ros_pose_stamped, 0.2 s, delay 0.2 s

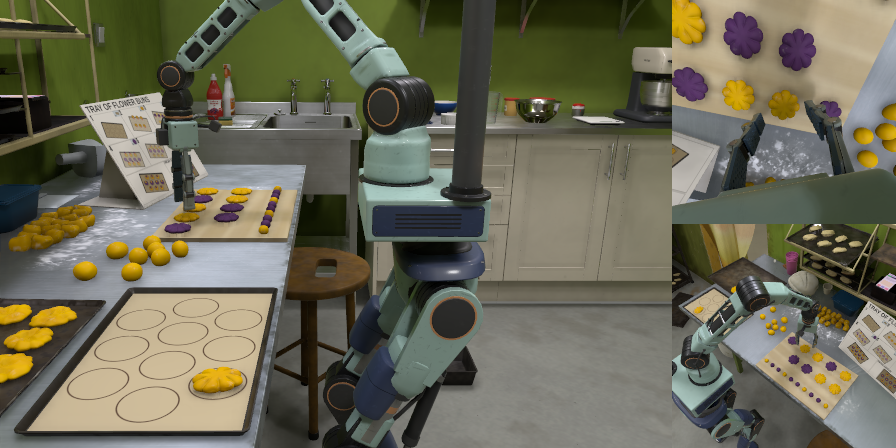R 508 -199 67, 0 0 -100, -47 88 0, 72. Base. Camera 168 1157 419, -1 -96 -29, -100 1 1
pose: {position: {x: 0.5076, y: -0.1986, z: 0.0675}, orientation: {x: -0.244, y: 0.970, z: 0.001, w: 0.003}}
gripper: {position: 0.0722}
base: {forward: 0.0000, left: 0.0000, turn_left: 0.000}

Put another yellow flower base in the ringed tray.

pose: {position: {x: 0.5067, y: -0.1985, z: 0.0539}, orientation: {x: -0.243, y: 0.970, z: 0.000, w: 0.003}}
base: {forward: -0.0001, left: 0.0001, turn_left: 0.000}
